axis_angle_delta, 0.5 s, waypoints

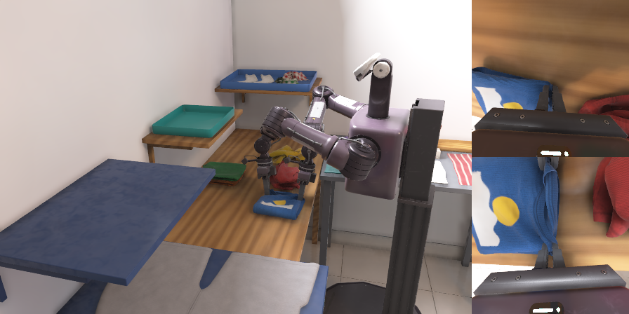R 329 -6 797, 9 21 -97, 18 -96 -19, 8. L 475 12 799, -17 16 -97, 18 -96 -19, 7. Base. Camera -138 1448 1624, 43 -81 -39, -89 -46 -3

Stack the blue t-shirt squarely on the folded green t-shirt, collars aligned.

right position: 0.1 0.1 0.7; rotation: -0.99 0.14 0.00 0.9; gripper: 0.5
left position: 0.0 0.1 0.6; rotation: -0.95 0.31 -0.08 0.4; gripper: 0.6
base: 0.0 0.0 0.0
